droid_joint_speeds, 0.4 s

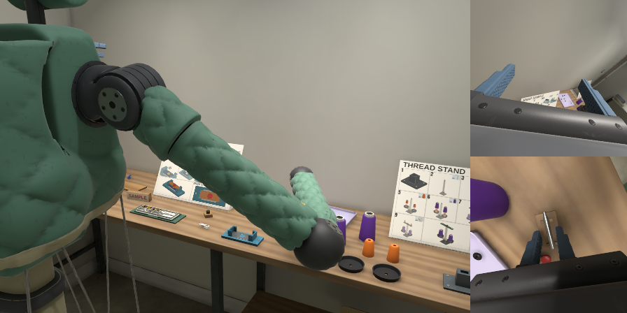R joints 9 53 -20 102 46 -98 -40, 618 -540 41, -9 -15 -98, -88 48 0, 25. L joints 38 79 -19 111 -58 33 -12, 759 457 679, 71 -69 -13, -63 -71 33, 110. Torso joints 825. Base. Camera -615 -808 711, 87 39 -29, 41 -91 -1

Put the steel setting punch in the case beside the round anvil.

[0.00, -0.03, -0.03, -0.06, -0.04, 0.06, -0.02, 0.77, 0.00, 0.00, 0.00, 0.00, 0.00, 0.00, 0.00, 0.00, 0.000, 0.000, 0.000, 0.000]
